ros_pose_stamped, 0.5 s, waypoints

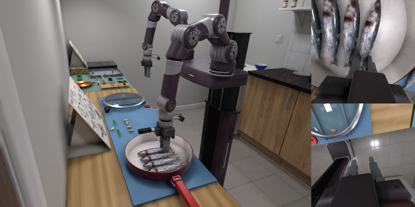R 219 -462 171, 0 1 -100, -1 -100 -1, 35. L 397 285 31, 0 0 -100, 1 -100 0, 20. Base. Camera 730 982 577, -35 -85 -39, -93 37 2
right_pose: {position: {x: 0.2185, y: -0.4618, z: 0.1706}, orientation: {x: -1.000, y: 0.004, z: 0.002, w: 0.003}}
right_gripper: {position: 0.0347}
left_pose: {position: {x: 0.3974, y: 0.2850, z: 0.0306}, orientation: {x: -1.000, y: -0.003, z: -0.001, w: 0.001}}
left_gripper: {position: 0.0203}
base: {forward: 0.0000, left: 0.0000, turn_left: 0.000}

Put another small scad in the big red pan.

right_pose: {position: {x: 0.2187, y: -0.4617, z: 0.1706}, orientation: {x: -1.000, y: 0.004, z: 0.002, w: 0.003}}
left_pose: {position: {x: 0.3973, y: 0.2848, z: 0.0287}, orientation: {x: -1.000, y: -0.003, z: -0.001, w: 0.001}}
left_gripper: {position: 0.0353}
